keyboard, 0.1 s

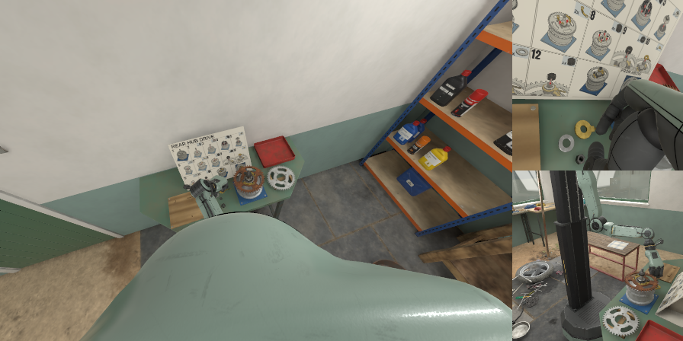R -214 922 440, -2 100 -9, 36 9 93, 4, tips 23 39 129, 24 73 131, 8 52 89, -14 48 80. Base. Head -14 58. Camera 993, 0 84 53, 100 0 0

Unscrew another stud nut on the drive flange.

> d2 r8 w4 q6
